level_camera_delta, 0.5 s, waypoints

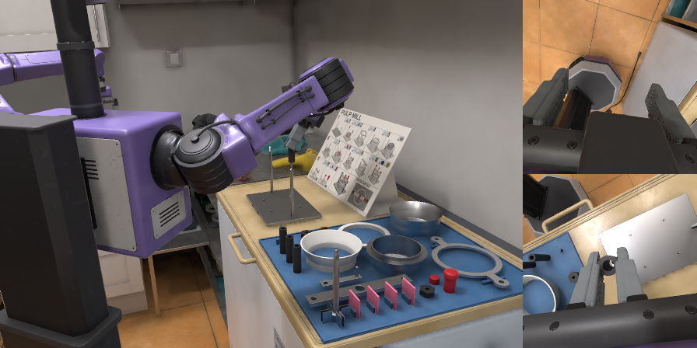R 73 321 1215, -50 87 -1, -1 0 100, 19. L -533 275 1372, 0 100 0, 93 0 37, 94. Base. Camera 567, -1 32 95, 100 5 0

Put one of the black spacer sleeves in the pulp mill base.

R498620500501501500481 L500500500 B500500500
